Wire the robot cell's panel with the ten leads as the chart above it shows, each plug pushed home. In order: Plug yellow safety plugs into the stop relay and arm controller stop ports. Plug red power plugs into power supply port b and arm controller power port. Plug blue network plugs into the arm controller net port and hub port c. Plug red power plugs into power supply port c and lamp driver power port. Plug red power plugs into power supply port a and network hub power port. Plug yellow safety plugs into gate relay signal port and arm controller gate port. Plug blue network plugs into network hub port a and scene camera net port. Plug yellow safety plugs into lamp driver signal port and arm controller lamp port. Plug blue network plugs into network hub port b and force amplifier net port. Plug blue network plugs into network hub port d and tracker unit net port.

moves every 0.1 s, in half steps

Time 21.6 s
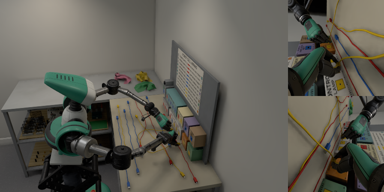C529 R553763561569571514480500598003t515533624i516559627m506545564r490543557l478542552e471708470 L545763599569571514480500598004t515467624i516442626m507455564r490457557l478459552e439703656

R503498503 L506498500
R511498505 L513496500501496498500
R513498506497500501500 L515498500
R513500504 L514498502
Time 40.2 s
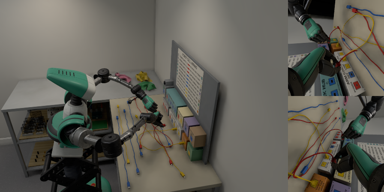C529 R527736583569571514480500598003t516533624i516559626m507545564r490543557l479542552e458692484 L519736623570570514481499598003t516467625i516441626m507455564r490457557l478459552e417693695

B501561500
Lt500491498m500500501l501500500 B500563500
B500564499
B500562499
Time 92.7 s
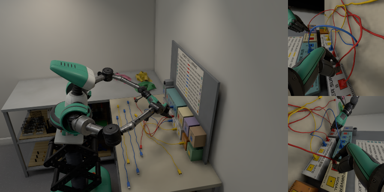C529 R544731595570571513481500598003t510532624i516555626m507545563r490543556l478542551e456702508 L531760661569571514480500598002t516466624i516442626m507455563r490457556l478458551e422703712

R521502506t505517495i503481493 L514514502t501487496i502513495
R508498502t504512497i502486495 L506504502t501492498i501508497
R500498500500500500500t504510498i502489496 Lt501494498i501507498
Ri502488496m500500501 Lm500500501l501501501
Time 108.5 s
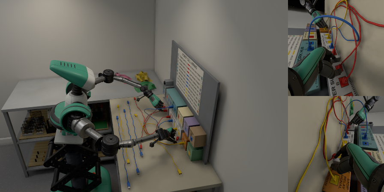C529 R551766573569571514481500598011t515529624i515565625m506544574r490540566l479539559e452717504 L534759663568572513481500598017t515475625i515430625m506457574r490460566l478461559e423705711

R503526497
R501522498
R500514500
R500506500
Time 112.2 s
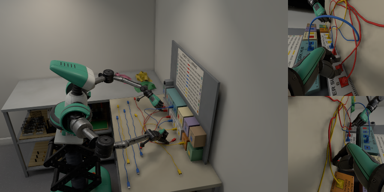C529 R538770574571570506491500600000t513541625i517550625m506544566r490542559l478541553e446713496 L534759663568572513481500598017t515475625i515430625m506457574r490460566l478461559e423705711

Rt503513496i501490496m500500498r500501499l500500499
Rt503515496i502489496m500501498r500501498l500501499
Rt503516495i502487495m500501498l500501499
Rm500501498l500501499
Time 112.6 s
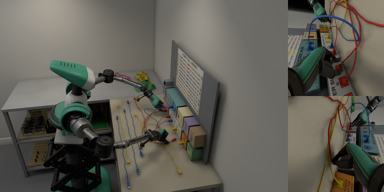C529 R538770574571570506491500600000t512543625i516551626m506545564r490543557l478542552e446713496 L534759663568572513481500598017t515475625i515430625m506457574r490460566l478461559e423705711

Rm500500499r500500499
hold
hold
Rr500501499
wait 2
Rt504508497i502492497m500499502r500499502l501499501
Rt503495500i500504500m500499507r500496504l501499503
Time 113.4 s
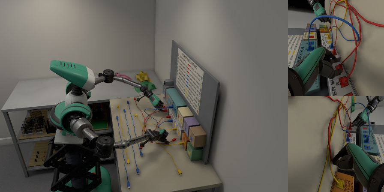C529 R538770574571570506491500600000t512543625i517552626m506544564r490543557l478542551e446713496 L534759663568572513481500598017t515475625i515430625m506457574r490460566l478461559e423705711

Rt503486500i499514500m500500508r500498508l501497506
Rt502484500i498514500m500500506r500499505l501498507
Rt502484499m500500502r500500503l500499505
Rt502488499i499505500m500500502r500500502l500500502
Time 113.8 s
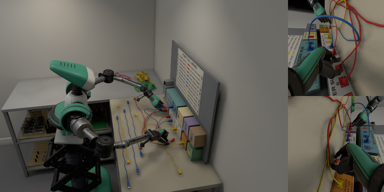C529 R538770574571570506491500600013t514527624i515565626m506544571r490541563l479539558e446713496 L534759663568572513481500598017t515475625i515430625m506457574r490460566l478461559e423705711

Rm500500502r500500502l500500501
Rr500500502
Rm500500501r500500502
Rt501500501m500499501
Rt501501501
Rt501502501
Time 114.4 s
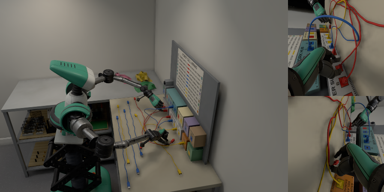C529 R538770574571570506491500600017t515523624i515567626m507543574r490540566l479539559e446713496 L534759663568572513481500598017t515475625i515430625m506457574r490460566l478461559e423705711

R500498500
R500496500t501503500
R504488501500498500500
R508480502500494500500t501503500
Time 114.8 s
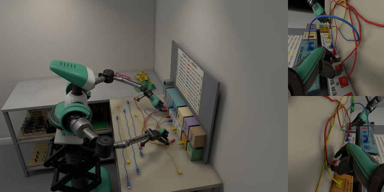C529 R539767574571570508489500599014t516526624i515567626m507543574r490540566l479539559e446713496 L534759663568572513481500598017t515475625i515430625m506457574r490460566l478461559e423705711

R513478504500486500500t500502500
R518484503499478502500t499501500
R522488503499470502500
R524494505500464500500
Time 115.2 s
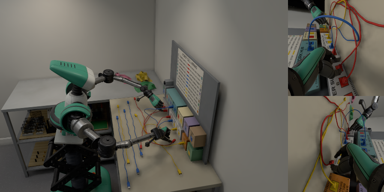C529 R543765575568571519473500596013t515527624i515567626m507543574r490540566l479539559e449715499 L534759663568572513481500598017t515475625i515430625m506457574r490460566l478461559e423705711

R525496506500462500500
R527498508500462500500
R528498511500466500500
R524500510500472500500
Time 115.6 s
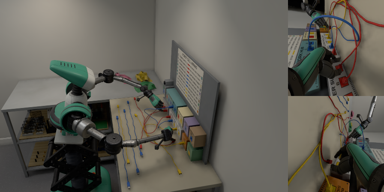C529 R549765578559571537447500585013t515527624i515567626m507543574r490540566l479539559e458720513 L534759663568572513481500598017t515475625i515430625m506457574r490460566l478461559e423705711

R517500507501482498500
R509500505501492498500
R504500501500498500500
hold
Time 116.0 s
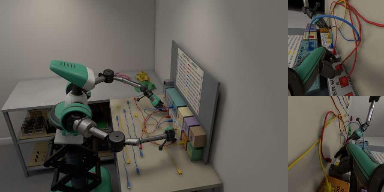C529 R550765579558571540444499583013t515527624i515567626m507543574r490540566l479539559e459720516 L534759663568572513481500598017t515475625i515430625m506457574r490460566l478461559e423705711

hold
hold
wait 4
R501500498500498500500
R499502498500494500500
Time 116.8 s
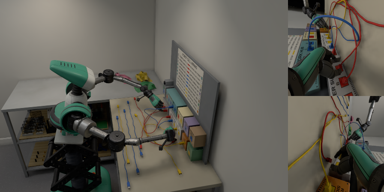C529 R550765579558571540443500582013t515527624i515567626m507543574r490540566l479539559e460720516 L534759663568572513481500598017t515475625i515430625m506457574r490460566l478461559e423705711

R496504499500486500500
R495508496500478500500
R495514496500476500500
R495518496500478500500
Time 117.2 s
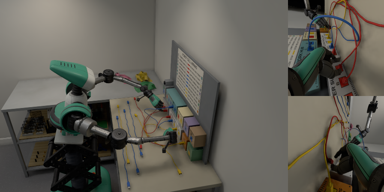C529 R549767578551571549432499573013t515527624i515567626m507543574r490540566l479539559e462721522 L534759663568572513481500598017t515475625i515430625m506457574r490460566l478461559e423705711

R496520499498486499500
R498518499498494499500
R498514499
hold
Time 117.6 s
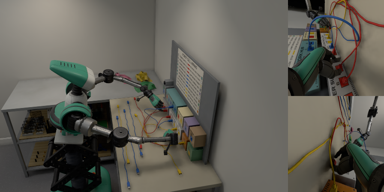C529 R548770578549570551428500570013t514527624i515566626m507543574r490540566l479539559e464722527 L534759663568572513481500598017t515475625i515430625m506457574r490460566l478461559e423705711

R500506500
hold
hold
R499502498500512500500t501500500e488498463
R497500495500522500500t502500500
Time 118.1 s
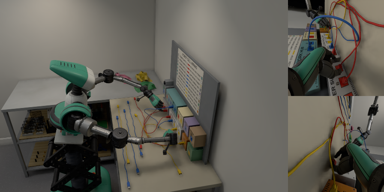C529 R548770578552570548432500573013t514527624i515567626m507543574r490540566l479539559e463722525 L534759663568572513481500598017t515475625i515430625m506457574r490460566l478461559e423705711

R495500494500518500500
Rt502500500
hold
R500500500
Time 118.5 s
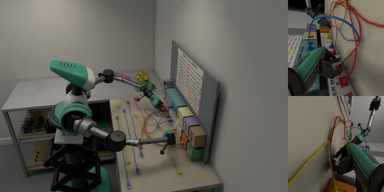C529 R548770578555570545436500577013t515527624i515567626m507543574r490540566l479539559e460722519 L534759663568572513481500598017t515475625i515430625m506457574r490460566l478461559e423705711

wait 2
Rt500504500i500494500
hold
Rt500504500i501494500
Rt500504500i501493499
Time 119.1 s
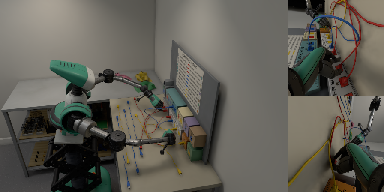C529 R548770578555570545436500577008t515530624i515562626m507543574r490540566l479539559e460722519 L534759663568572513481500598017t515475625i515430625m506457574r490460566l478461559e423705711

Rt500504500i501493499
Rt500504500i501493500
Rt501503499i501496499
Rt501509497i502491496m500500498r500500498l500500498
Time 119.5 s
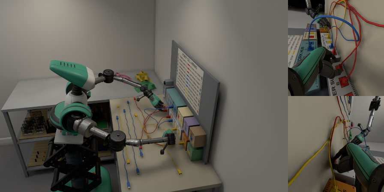C529 R548770577555570546436500577005t515531625i516559627m507543574r490540566l479539559e460722519 L534759663568572513481500598017t515475625i515430625m506457574r490460566l478461559e423705711

Rt502514495i503486494m500500497r500500497
Rm500500497l501500497
Rt501513496i502485495m500500497r500500497
Rm500500497r500500497l501501498
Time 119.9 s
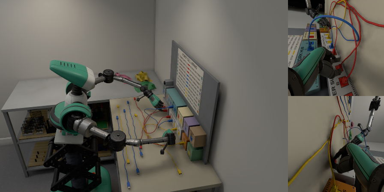C529 R548770578555570546436500577002t516534624i516559626m507543571r490540563l479539556e460722519 L534759663568572513481500598017t515475625i515430625m506457574r490460566l478461559e423705711

Rm500500497l501501498
Rt500510497i502487495m500500497r500500497l500500498
Rt501512497i503486495m500500497l500500498
Rt501512496m500500497r500501497l500500498
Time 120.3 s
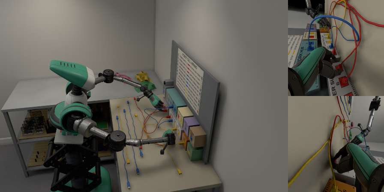C529 R548770578555570546436500577003t515533624i516558626m507544567r490540559l479540554e460722519 L534759663568572513481500598017t515475625i515430625m506457574r490460566l478461559e423705711

Rm500500497l500501498
Ri502485495m500500497r500501498
hold
R498500499t501513496i502484494m500501498r499501498l500501499
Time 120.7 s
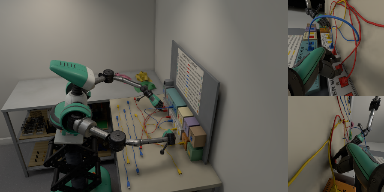C529 R548770577555570546436500577003t515533624i516558626m507544563r490541557l479541552e460722519 L534759663568572513481500598017t515475625i515430625m506457574r490460566l478461559e423705711

R498494501499502502500t501514496
R491476501499506502500t501512497i502487495
R482450503500508500500t501507498i501492497r500501499
R471424506501514498500t501506499i501493498m500500501r500501500
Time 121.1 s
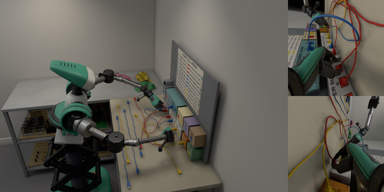C529 R546763578556571543440500580004t515533624i516558626m507545562r490542556l478542551e458720514 L534759663568572513481500598017t515475625i515430625m506457574r490460566l478461559e423705711

R462404509501520498500e463458430
R454396513500522500500r500500501l500500501e461452436
R449396518502524501500m500500501e461452444
R448402526502524501500
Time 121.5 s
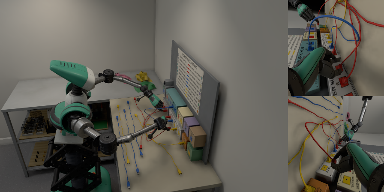C529 R536742580563570532454500589004t516532624i516558626m507545564r490542557l478542552e451711501 L534759663568572513481500598017t515475625i515430625m506457574r490460566l478461559e423705711

R448408532501526502500
R464426543501526502500
R489450555502526501500
R524478560500524500500
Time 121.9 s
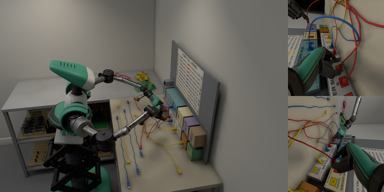C529 R533729591568571519474500596004t516532624i516558626m507545564r490542557l478542552e450703500 L534759663568572513481500598017t515475625i515430625m506457574r490460566l478461559e423705711

R554498550500520500500i501492497e543484551
R567510535500514500500t501509497i501490496e541490552
R561512521500508500500t501511497i501489496m500500499l501500499
R543508511t501512496i502488496r500501499
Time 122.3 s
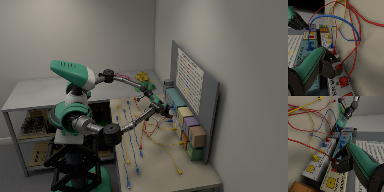C529 R544731596569571514480500598004t516532624i516558625m507545564r490542557l478542552e456701508 L534759663568572513481500598017t515475625i515430625m506457574r490460566l478461559e423705711

R524506505t501514495i502486495
R510502501t501512496i502488496
Rt500506498i501492497
Rt500505499i501493498
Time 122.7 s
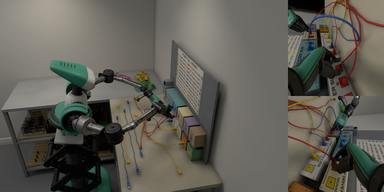C529 R546731596569571514480500598004t516532624i516558625m507545563r490543556l479542551e458702511 L534759663568572513481500598017t515475625i515430625m506457574r490460566l478461559e423705711

Rm500500501l500500501
Rr500500501
hold
R504500499499504502500
R514498496498508506500
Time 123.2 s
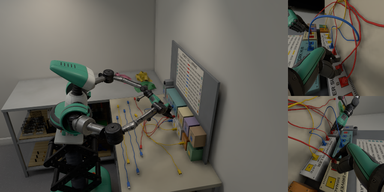C529 R546731596569571513481500598004t516532624i516558626m507545564r490543557l478542552e458702511 L534759663568572513481500598017t515475625i515430625m506457574r490460566l478461559e423705711

R518498497498508508500
R517498499
R514500502
R512500502
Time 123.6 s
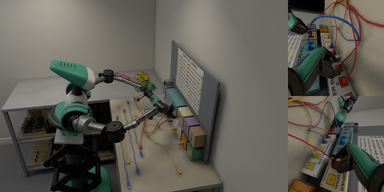C529 R550731596567574510485501599004t516532624i516558626m507545564r490543557l478542552e460702514 L534759663568572513481500598017t515475625i515430625m506457574r490460566l478461559e423705711

R508500502
R504498501
Rt500508498
Rt500509497i501491497
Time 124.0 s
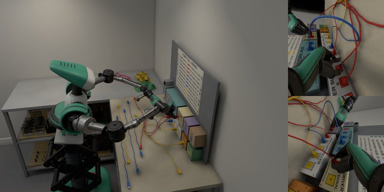C529 R551731596567574510485501599004t516532624i516558626m507545564r490543557l478542552e460702515 L534759663568572513481500598017t515475625i515430625m506457574r490460566l478461559e423705711

Rt500511497i502490497m500500499r500500499l500500499
R504500499t501518494i503483493m499500500
R507500498t502528488i505473486l501500500
R509502499500498500500t504534484i507467481
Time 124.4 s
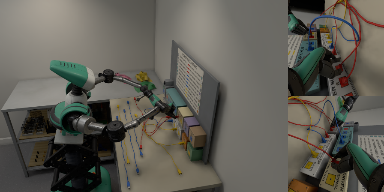C529 R551731596567574510485501599003t516533624i516557625m506545564r490543556l478542551e461702516 L534759663568572513481500598017t515475625i515430625m506457574r490460566l478461559e423705711

R511502497500494500500
R511504499501492498500m500500499
R511502499501496498500l500500499
hold
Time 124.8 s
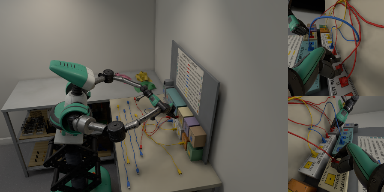C529 R552731596567573513481500598002t516534624i516557625m506545563r490543556l479542551e461703517 L534759663568572513481500598017t515475625i515430625m506457574r490460566l478461559e423705711

hold
hold
R513504500
R517504499
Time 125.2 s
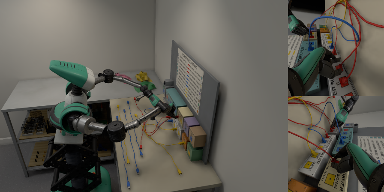C529 R552731596567573513480500598002t517534624i516557625m506545563r490543556l478542551e461703517 L534758663568572513481500598017t515475625i515430625m506457574r490460566l478461559e423705711

R521504500
R523504499t501534483
R523506499
hold
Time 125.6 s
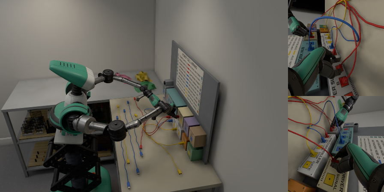C529 R554731597566574513480500598002t518534624i516557625m506545563r490543556l478542551e462703519 L534758663568572513481500598017t515475625i515430625m506457574r490460566l478461559e423705711

R518506495t502533484i507467482
R518506495
R518504495
R518504497
R517504499
R517506499
R517508499
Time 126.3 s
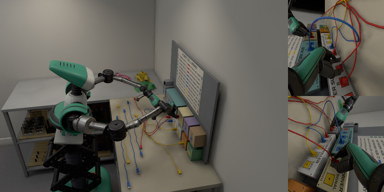C529 R554731597567574513480500598002t519534624i516557625m506545563r490543556l478542551e462703519 L533758663568572513481500598017t515475625i515430625m506457574r490460566l478461559e423705711

R518508497
hold
hold
R518506497
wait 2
R509504497
R501502498
R496502499500504500500e493488488
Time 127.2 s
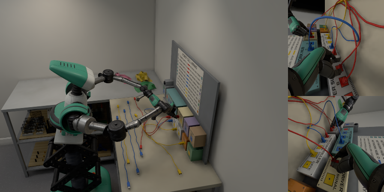C529 R553731597567573513480500598002t518534624i516558625m506545563r490543556l478542551e462703518 L534759663568572513481500598017t515475625i515430625m506457574r490460566l478461559e423705711

R492500498500506500500
R492498498
Rt503529487i506469484
Rt504532484i507466481
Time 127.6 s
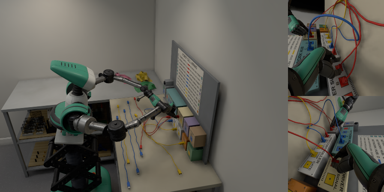C529 R553731597567573511483500599002t516535623i516558625m506545563r490543556l478542551e461702517 L534759663568572513481500598017t515475625i515430625m506457574r490460566l478461559e423705711

hold
Rt503525489i505473487
R500500500500498500500t501509498i501490497
R504500499500496500500t500499500i500501500
